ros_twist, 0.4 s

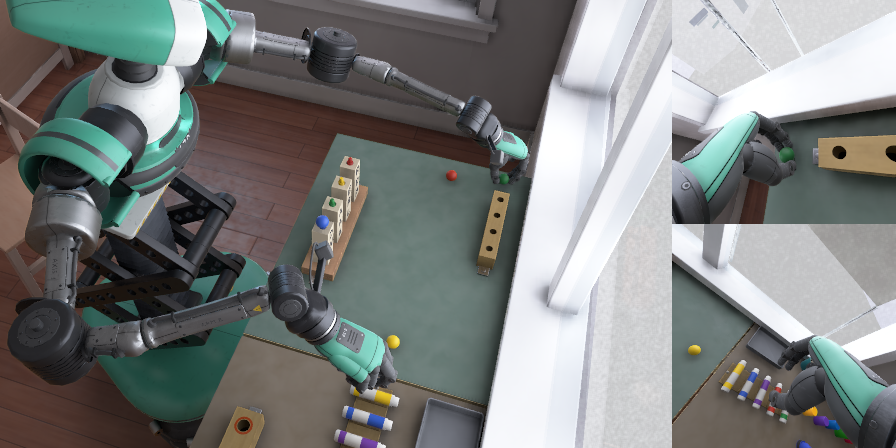R 601 -327 192, 0 0 -100, 100 1 0, 41, tips 16 19 124, 24 75 125, 6 75 125, -10 41 66, -21 39 59. L 759 325 24, 0 0 -100, -86 -50 0, 19, tips 15 -29 125, 23 -61 125, 6 -63 125, -10 -40 62, -21 -39 56. Base. Camera 708 -805 1157, -19 60 -78, 95 31 1

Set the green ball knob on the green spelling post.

right_twist: {linear: {x: 0.000, y: 0.000, z: 0.000}, angular: {x: 0.00, y: 0.00, z: 0.00}}
right_gripper: {position: 0.042}
right_thumb: {thumb_x: 0.000, thumb_y: 0.000, thumb_z: 0.000}
right_index: {index_x: 0.000, index_y: 0.000, index_z: 0.000}
right_middle: {middle_x: 0.000, middle_y: 0.000, middle_z: 0.000}
right_ring: {ring_x: 0.000, ring_y: 0.000, ring_z: 0.000}
right_little: {little_x: 0.000, little_y: 0.000, little_z: 0.000}
left_twist: {linear: {x: -0.041, y: -0.034, z: 0.198}, angular: {x: 0.00, y: -0.01, z: -0.15}}
left_gripper: {position: 0.004}
left_thumb: {thumb_x: 0.000, thumb_y: 0.000, thumb_z: 0.000}
left_index: {index_x: 0.000, index_y: 0.000, index_z: 0.000}
left_middle: {middle_x: 0.000, middle_y: 0.000, middle_z: 0.000}
left_ring: {ring_x: 0.000, ring_y: -0.002, ring_z: -0.001}
left_little: {little_x: 0.000, little_y: -0.003, little_z: -0.004}
cmd_vel: {linear: {x: 0.000, y: 0.000}, angular: {z: 0.000}}
